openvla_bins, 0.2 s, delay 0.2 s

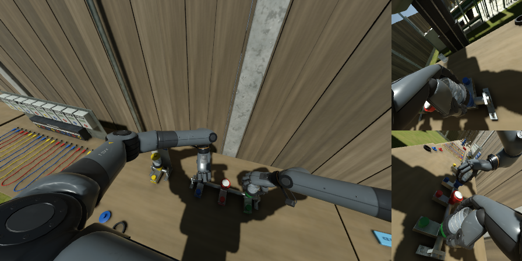R 283 290 648, 1 72 69, -88 -33 35, 53, tips 17 12 123, 27 81 124, 6 82 125, -15 76 121. L 30 237 707, 2 73 68, -9 -68 73, 53, tips 16 -13 124, 27 -81 125, 6 -84 125, -15 -76 121. Base. Camera 777, 0 -73 -68

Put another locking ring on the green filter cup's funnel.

128 128 128 128 128 128 101 128 128 128 128 128 128 128 128 128 128 128 128 128 128 129 130 188 184 101 128 128 128 128 128 128 128 128 128 128 128 128 128 128 128
